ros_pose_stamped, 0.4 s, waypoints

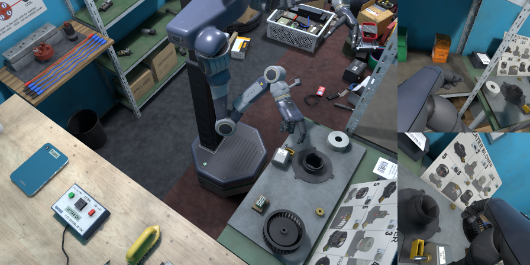R 435 -241 1047, 14 -41 -90, 87 -37 31, 81, tips 15 -1 125, 23 95 125, 6 95 125, -10 40 66, -21 39 59. L 438 216 1155, -7 -82 -57, -100 9 0, 96, tips 15 12 123, 21 -106 124, 4 -106 125, -13 -107 122, -28 -104 102. Base. Camera 582 -936 2060, -38 43 -82, 84 54 -10
right_pose: {position: {x: 0.4350, y: -0.2410, z: 1.0470}, orientation: {x: 0.827, y: 0.515, z: -0.050, w: 0.220}}
right_gripper: {position: 0.0811}
right_thumb: {thumb_x: 0.0148, thumb_y: -0.0014, thumb_z: 0.1246}
right_index: {index_x: 0.0235, index_y: 0.0949, index_z: 0.1253}
right_middle: {middle_x: 0.0065, middle_y: 0.0947, middle_z: 0.1252}
right_ring: {ring_x: -0.0099, ring_y: 0.0400, ring_z: 0.0657}
right_little: {little_x: -0.0213, little_y: 0.0387, little_z: 0.0593}
left_pose: {position: {x: 0.4376, y: 0.2157, z: 1.1551}, orientation: {x: 0.598, y: -0.654, z: 0.313, w: 0.341}}
left_gripper: {position: 0.0960}
left_thumb: {thumb_x: 0.0150, thumb_y: 0.0120, thumb_z: 0.1231}
left_index: {index_x: 0.0211, index_y: -0.1057, index_z: 0.1242}
left_middle: {middle_x: 0.0040, middle_y: -0.1062, middle_z: 0.1253}
left_ring: {ring_x: -0.0125, ring_y: -0.1069, ring_z: 0.1215}
left_little: {little_x: -0.0281, little_y: -0.1044, little_z: 0.1022}
base: {forward: 0.0000, left: 0.0000, turn_left: 0.000}

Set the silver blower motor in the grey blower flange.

right_pose: {position: {x: 0.4242, y: -0.2359, z: 1.0049}, orientation: {x: 0.701, y: 0.634, z: -0.180, w: 0.272}}
right_gripper: {position: 0.0808}
right_thumb: {thumb_x: 0.0149, thumb_y: -0.0008, thumb_z: 0.1246}
right_index: {index_x: 0.0234, index_y: 0.0950, index_z: 0.1253}
right_middle: {middle_x: 0.0065, middle_y: 0.0948, middle_z: 0.1252}
right_ring: {ring_x: -0.0100, ring_y: 0.0400, ring_z: 0.0658}
right_little: {little_x: -0.0211, little_y: 0.0386, little_z: 0.0592}
left_pose: {position: {x: 0.4376, y: 0.2159, z: 1.1547}, orientation: {x: 0.599, y: -0.654, z: 0.313, w: 0.341}}
base: {forward: -0.0001, left: -0.0001, turn_left: 0.000}
